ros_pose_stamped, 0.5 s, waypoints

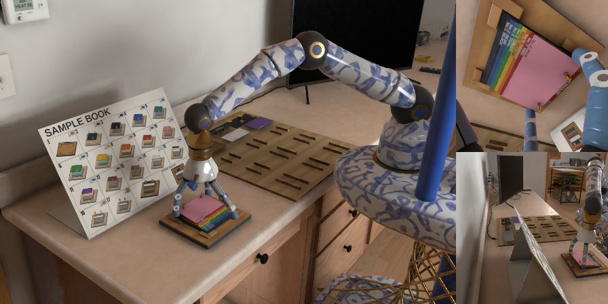R 406 475 807, 0 0 -100, 100 1 0, 142, tips 0 -112 126, 62 32 149, -64 33 149. Base. Camera -313 1235 1492, 57 -69 -45, -77 -64 1
pose: {position: {x: 0.4063, y: 0.4754, z: 0.8073}, orientation: {x: 0.705, y: 0.709, z: -0.001, w: 0.002}}
gripper: {position: 0.1421}
thumb: {thumb_x: 0.0000, thumb_y: -0.1117, thumb_z: 0.1262}
index: {index_x: 0.0619, index_y: 0.0319, index_z: 0.1492}
middle: {middle_x: -0.0636, middle_y: 0.0331, middle_z: 0.1491}
base: {forward: 0.0000, left: 0.0000, turn_left: 0.000}

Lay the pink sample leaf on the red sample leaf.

thumb: {thumb_x: 0.0000, thumb_y: -0.1116, thumb_z: 0.1266}
index: {index_x: 0.0663, index_y: 0.0360, index_z: 0.1499}
middle: {middle_x: -0.0671, middle_y: 0.0361, middle_z: 0.1498}
